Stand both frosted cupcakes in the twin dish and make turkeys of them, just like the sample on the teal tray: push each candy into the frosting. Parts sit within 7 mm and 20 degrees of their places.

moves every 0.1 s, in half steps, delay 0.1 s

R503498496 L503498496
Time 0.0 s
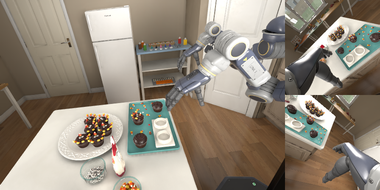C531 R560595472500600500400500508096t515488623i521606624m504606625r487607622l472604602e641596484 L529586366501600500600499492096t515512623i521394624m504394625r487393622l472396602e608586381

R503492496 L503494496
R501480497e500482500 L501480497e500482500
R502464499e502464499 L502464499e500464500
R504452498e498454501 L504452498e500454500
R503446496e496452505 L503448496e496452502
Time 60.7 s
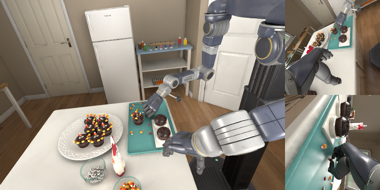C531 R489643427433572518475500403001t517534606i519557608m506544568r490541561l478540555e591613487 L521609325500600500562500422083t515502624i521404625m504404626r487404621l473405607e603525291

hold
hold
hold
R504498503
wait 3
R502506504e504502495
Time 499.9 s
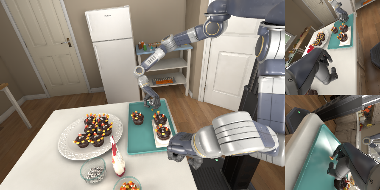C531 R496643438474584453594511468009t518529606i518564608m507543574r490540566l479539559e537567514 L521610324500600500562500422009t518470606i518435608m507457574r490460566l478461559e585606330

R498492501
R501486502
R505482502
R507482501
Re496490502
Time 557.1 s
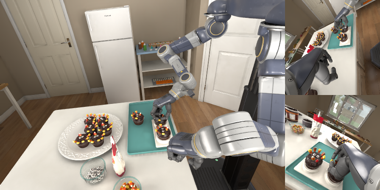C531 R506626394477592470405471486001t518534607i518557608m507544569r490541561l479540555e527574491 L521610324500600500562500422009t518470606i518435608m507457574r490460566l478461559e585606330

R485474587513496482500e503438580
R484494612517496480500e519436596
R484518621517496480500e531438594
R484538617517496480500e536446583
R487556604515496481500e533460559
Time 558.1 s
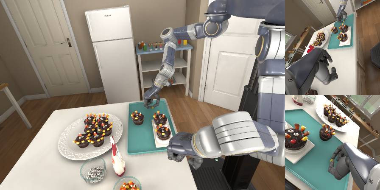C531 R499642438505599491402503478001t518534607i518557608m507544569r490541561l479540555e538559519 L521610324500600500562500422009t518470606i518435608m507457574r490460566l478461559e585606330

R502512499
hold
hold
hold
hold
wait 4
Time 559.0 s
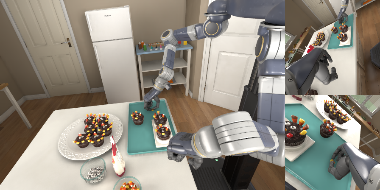C531 R499645438506599491402504478001t518534607i518556608m507544569r490541561l479540555e538560518 L521610324500600500562500422009t518470606i518435608m507457574r490460566l478461559e585606330

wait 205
Rt500503498i500498500
Rt500501499i500499500
Rt500499500i500501500
R502500499t500498500i500502499
Rt500496501i500503499
Rt500492501i499510500m500500502r500500502l500500501
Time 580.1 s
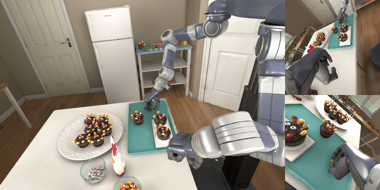C531 R499645438506599491402504478003t518533606i519557608m507544569r490541561l479540555e537560518 L521610324500600500562500422009t518470606i518435608m507457574r490460566l478461559e585606330

Rt499486501i498517500m500500504l500500502
Rt497483507i497523508l500500503
Rt498482514i498524518m499500503r500500502l500499502
Rt499484516l500500502
R504504503500500500500t501489510i500516511m500500501r500500502
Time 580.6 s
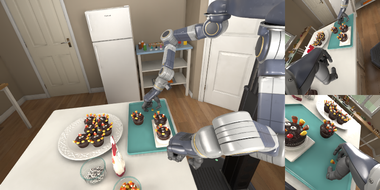C531 R499643438504599491402502478033t515512617i516574619m506544573r490541564l478539558e538559519 L521609324500600500562500422009t518470606i518435608m507457574r490460566l478461559e585606330

Rt501496504i500520504m500500501r500499501
R498524501t501499501i500521501r500499501
Rt501498500i500522500
Rt499499500i500522499r500500501
Ri500522498
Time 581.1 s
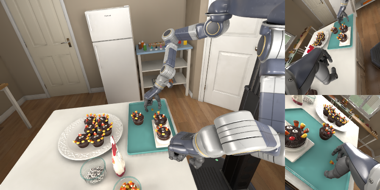C531 R499641437502599490402500478045t517504624i516583627m506544574r490540565l478539559e539560520 L521609324500600500562500422009t518470606i518435608m507457574r490460566l478461559e585606330

Ri500518497
R503512505t499503500i500503499
R505496506t499507501i500491502m500500498r500500498l501500499
R510474497504496500500i500488502m500500497r500500497l501500497
R516450483506490503500m500500497e478460489
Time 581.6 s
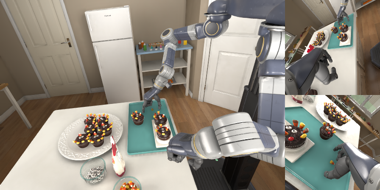C531 R499641438505599491402503478050t515506625i516598625m506544573r491541565l479539559e537557519 L520610324500600500562500422009t518470606i518435608m507457574r490460566l478461559e585606330

R525438462512482505500t500502500i500495500m500500497r499500497
R533436442517476507500t500495499i500502499m500499500r499500500l500500501
R541438427521470509500t500497500i500501500m500500503r500500503l500500503e442456429
R544442420522466511500t500501500i500497500m500500502r500500502l500500502e442458411
R547452421523466513500t500499500i500499500m500500503r500500503l500500502e447466403
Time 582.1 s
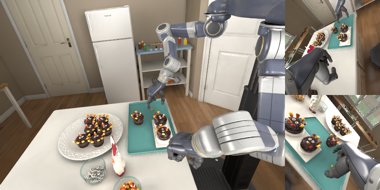C531 R507625424499600506409501458048t515505625i516593626m506543572r490540564l479539558e524545504 L521609324500600500562500422009t518470606i518435608m507457574r490460566l478461559e585606330

R549460425521466514500t500503500i500495500m501500500r500500499l501500500e457474401
R542482438516470514500t500497500i499500500m500500501r500500501l500500501e470488412
R530508455511478512500m500500501
R517524476505486506500
R508528494503494501500
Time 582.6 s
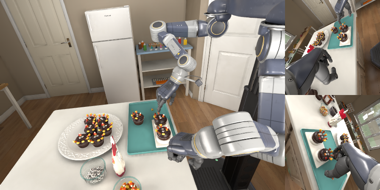C531 R516620408484597519423500436047t515504625i515590626m506543574r490540566l479539559e517543483 L521610324500600500562500422009t518470606i518435608m507457574r490460566l478461559e585606330

R502520504
R502508504
hold
hold
hold
hold
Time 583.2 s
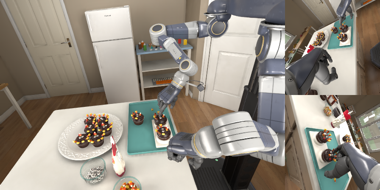C531 R516624407483597520424500435048t515504625i515590626m506543574r490540566l478539560e517545483 L521610324500600500562500422009t518470606i518435608m507457574r490460566l478461559e585606330

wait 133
R503502501
R504504500
R503504501
R501504502
hold
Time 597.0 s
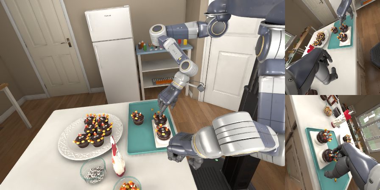C531 R517625407483597520424500435048t515504625i515590626m506543574r490540566l478539560e517546482 L521610324500600500562500422009t518470606i518435608m507457574r490460566l478461559e585606330

R502504504
R502504504
R502504504
R502502504
hold
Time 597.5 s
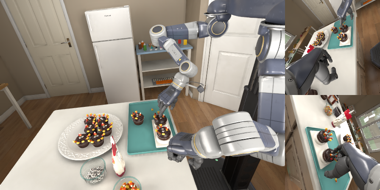C531 R517626408483597520424500435048t515504625i515590626m506543574r490540566l478539560e517547483 L521610324500600500562500422009t518470606i518435608m507457574r490460566l478461559e585606330

R502500504
hold
R504496503
R503492501
R503486501e499490498
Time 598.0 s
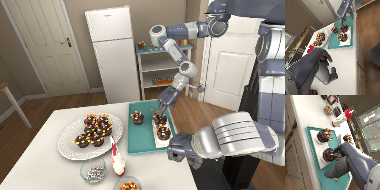C531 R517626408483597520424500435048t515504625i515590626m506543574r490540566l478539560e517546483 L521610324500600500562500422009t518470606i518435608m507457574r490460566l478461559e585606330

R503484501e499488498
Re498488501
hold
hold
hold
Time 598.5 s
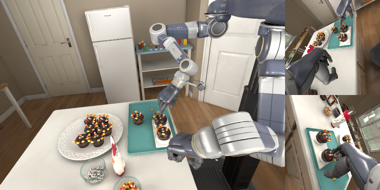C531 R517623408483597520424500435048t515504625i515590626m506543574r490540566l478539560e517544483 L521610324500600500562500422009t518470606i518435608m507457574r490460566l478461559e585606330

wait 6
R504504503491498505500
R503508501481496507500
R504512503477496508500
R503512505480496508500
R503508505487498505500
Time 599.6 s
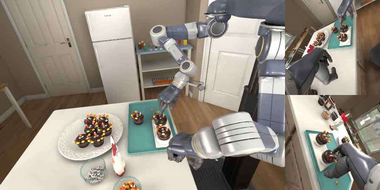C531 R517626407478597507426488434048t515504625i515590626m506543574r490540566l478539560e519550490 L521610324500600500562500422009t518470606i518435608m507457574r490460566l478461559e585606330

R504504503
R503504501
hold
R503504501
R501504502
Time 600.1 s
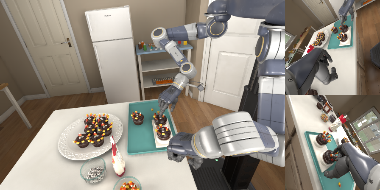C531 R517627407477597503426485434048t515504625i515590626m506543574r490540566l478539560e520552491 L521610324500600500562500422009t518470606i518435608m507457574r490460566l478461559e585606330

R501502502
R501502502
hold
hold
R503496501
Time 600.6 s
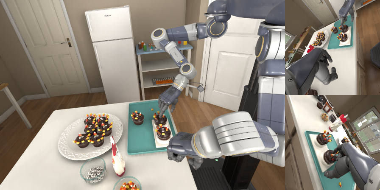C531 R517628407477597503426485434048t515504625i515590626m506543574r490540566l478539560e520552491 L521610324500600500562500422009t518470606i518435608m507457574r490460566l478461559e585606330

R504492503
R502486504e498486501
R501484502e497484499
R503490501e498490501
R503496501
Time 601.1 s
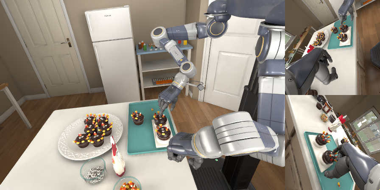C531 R517625407477597503426485434048t515504625i515590626m506543574r490540566l478539560e520550491 L521610324500600500562500422009t518470606i518435608m507457574r490460566l478461559e585606330

hold
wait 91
R504496503i501501500
R504488503t500503496i500494491
R501478502t501510488i501490484
R498466505501500502500t501511483i501489483
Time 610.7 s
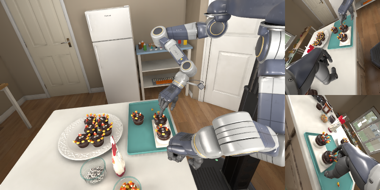C531 R517624407477597503426485434043t516506623i515585622m506543574r490540566l478539560e519549492 L521610324500600500562500422009t518470606i518435608m507457574r490460566l478461559e585606330

R497460511504500503500t500509485i501491489e498464505
R488476529512504505500t500509491i501490496e498464501
R477498546519508506500t500510497i501490499e501476502
R472518555522508507500t501512499e502486504
R472526558523508509500t500501499i500499499m500500499r500500499l501500499e501492502
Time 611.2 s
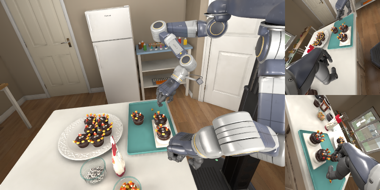C531 R513619415474595514424489436019t516523606i517569608m506543574r490540566l478539560e519541493 L521610324500600500562500422009t518470606i518435608m507457574r490460566l478461559e585606330

R472532558523508509500t500497500i500497500m500501500r500499500l501500500e501500497
R472536555522510507500t501503500i501496500r500500501e499504498
R474538554520510508500t500498500i500497500m500500499r499500500e499510494
R473540552520508508500t500501500i500498500m500499500r500501500e498510492
R474544550519508506500t501503500
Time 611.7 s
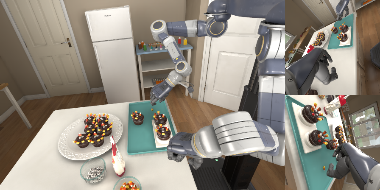C531 R504628431469589535420495440014t517525606i518565607m506544574r490540566l479539560e519543492 L521610324500600500562500422009t518470606i518435608m507457574r490460566l478461559e585606330

R478546543519508506500t500504500m500500501e502536499
R485548532513506504500t501504500e509556504
R492544520508504503500t500500499i500498500m500501500e508548503
R497532511t500501499i500497499m500500497r500500497l500500498e507534501
R500522504t500499500i500499500m499500500r500499500l500499500e507526505
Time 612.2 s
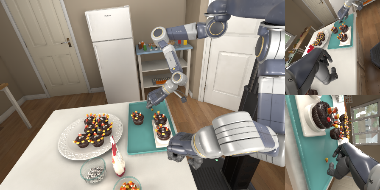C531 R499640440468582547417500445010t518528606i518564608m506544574r490541566l479539560e521553493 L521610324500600500562500422009t518470606i518435608m507457574r490460566l478461559e585606330

R503512501t500502500i500498499m500500499r500500499l500500499e505518502
R503502501t500501501i500502501m500500502r500500502l500500501e504510498
R503498501500500500500
hold
hold
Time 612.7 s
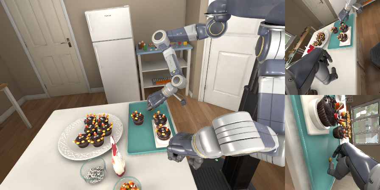C531 R499642440468582547417500445009t517530606i518564608m506543574r490540566l479539559e521555494 L521610324500600500562500422009t518470606i518435608m507457574r490460566l478461559e585606330

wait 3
R499508498t500505500i500495500
R496518497501498502500e505520506
Ri500495500
R501504502500498500500t500502500i501495500
Ri501495500
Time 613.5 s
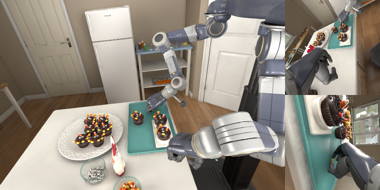C531 R498645439468582548417500444002t517534607i518560608m506543574r490540566l479539559e522558494 L521610324500600500562500422009t518470606i518435608m507457574r490460566l478461559e585606330

Rt500501500i501495500
Rt500499499i500499499m500500499r500500499
Rt501500498i500499498m500500497r500500497l500500498
R503500501t500503498i500497498e503506505
R501496502m500500497r500500497l500500497e507510510
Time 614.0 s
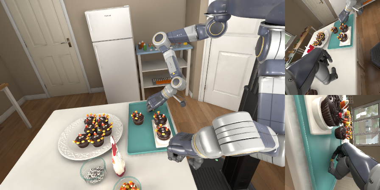C531 R498645439467582547418500443002t518533606i519557608m506543573r490540565l479539558e522559494 L521610324500600500562500422009t518470606i518435608m507457574r490460566l478461559e585606330

R501488502t500503499m500500497r500500497e506504511
R501482502m500500497l500501498e501494506
Rr500501498
R501494502t501502499
hold
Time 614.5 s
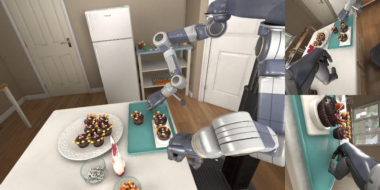C531 R498642439467582547418500443001t517534606i518557608m506544569r490541561l478540555e523558496 L521610324500600500562500422009t518470606i518435608m507457574r490460566l478461559e585606330

hold
hold
hold
hold
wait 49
R503488501
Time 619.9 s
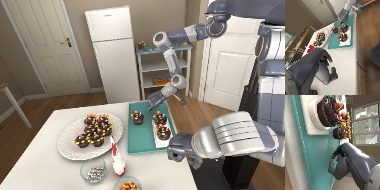C531 R498642439467582547418500443001t518534606i518557608m506544569r490541561l478540555e523558496 L521610324500600500562500422009t518470606i518435608m507457574r490460566l478461559e585606330

R503474501
R503460496497502499500
R503452489492504497500
R506452472484506495500e499482507
R508456455475510495500e498492501
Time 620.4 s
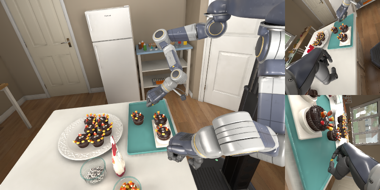C531 R499632436470585543416498446001t518534606i518557608m506543569r490541561l478540555e523554498 L521610324500600500562500422009t518470606i518435608m507457574r490460566l478461559e585606330

R510460441469512493500e499508494
R511466435465514493500e501518493
R511470435464516496500
R511472435465516498500
R511476435465516498500
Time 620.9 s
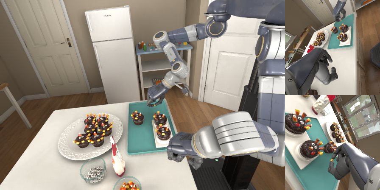C531 R502624418479596518409487460001t518534606i518557608m506544569r490541561l478540555e523559495 L521610324500600500562500422009t518470606i518435608m507457574r490460566l478461559e585606330

R511480435464518501500e500536470
R513482434463520503500e501538463
R513484434463520503500e505542461
R515492438463518503500e510546463
R515504447467518506500e514548466
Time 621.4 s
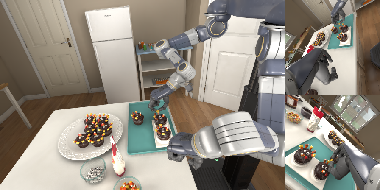C531 R505620398478597488404476483001t518534606i518557608m506544569r490541561l478540555e524571486 L521610324500600500562500422009t518470606i518435608m507457574r490460566l478461559e585606330

R511520469476514506500e516540478
R507536492486508503500e516530496
R506534503e512518505
R504524507
R501510506
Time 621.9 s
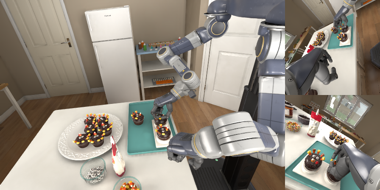C531 R506627394475594478404473493001t518534606i518557608m506543569r490541561l478540555e528578484 L521610324500600500562500422009t518470606i518435608m507457574r490460566l478461559e585606330

hold
hold
hold
hold
hold
hold
hold
hold
hold
hold
hold
R504500503
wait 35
R501500502495500498500
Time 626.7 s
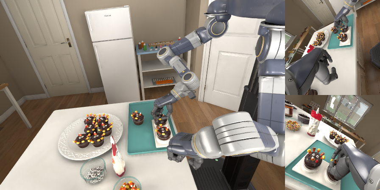C531 R506627394475594478404473493001t518534606i518557608m506543569r490541561l478540555e528578484 L521610324500600500562500422009t518470606i518435608m507457574r490460566l478461559e585606330

R500500504489500497500
R501500506488500495500
R500502504488498495500
R500504504
R501504506497500499500
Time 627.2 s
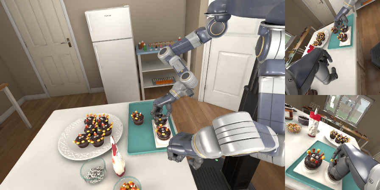C531 R506628395479593470403476494001t518534606i518557608m506543569r490541561l478540555e530579489 L521610324500600500562500422009t518470606i518435608m507457574r490460566l478461559e585606330

R503504505
R502504504
R502504504
R503502505
R503502505
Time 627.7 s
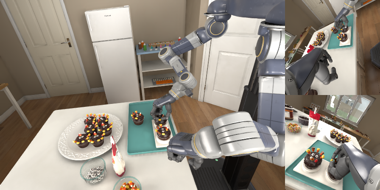C531 R506629395479593470403476494001t518534606i518557608m506543569r490541561l478540555e531580490 L521610324500600500562500422009t518470606i518435608m507457574r490460566l478461559e585606330

R502502504
R502502504
hold
R503500501
R503498501
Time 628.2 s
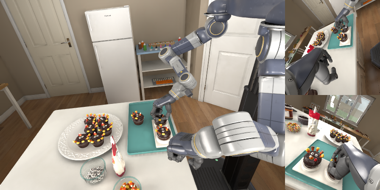C531 R506630396479593470403476494001t518534606i518557608m506543569r490541561l478540555e531580490 L521610324500600500562500422009t518470606i518435608m507457574r490460566l478461559e585606330

hold
R502496499
hold
hold
hold
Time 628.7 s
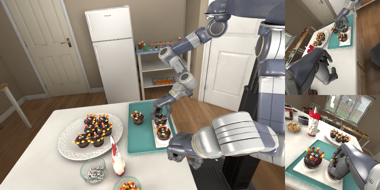C531 R506629395479593470403476494001t518534606i518557608m506543569r490541561l478540555e531580490 L521610324500600500562500422009t518470606i518435608m507457574r490460566l478461559e585606330

hold
hold
hold
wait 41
Re516520505
Re540550511
